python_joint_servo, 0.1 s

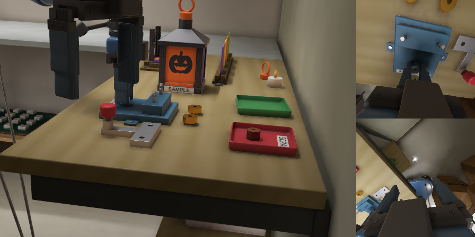R joints -16 26 81 0 -107 16, 570 -80 157, 0 0 -100, 0 -100 0, 94. L joints 3 -14 109 0 -95 22, 348 227 37, 0 0 -100, 42 -91 0, 23. Torso joints 747. Camera 933 -463 280, -52 80 -31, 83 56 5
right.servo_j([-0.271, 0.460, 1.412, 0.000, -1.873, 0.271])
right.gripper.move(0.094)
left.servo_j([0.044, -0.245, 1.902, 0.004, -1.656, 0.389])
left.gripper.move(0.023)
torso.move(0.747)

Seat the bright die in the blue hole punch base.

left.servo_j([0.047, -0.246, 1.898, 0.004, -1.652, 0.386])
left.gripper.move(0.036)
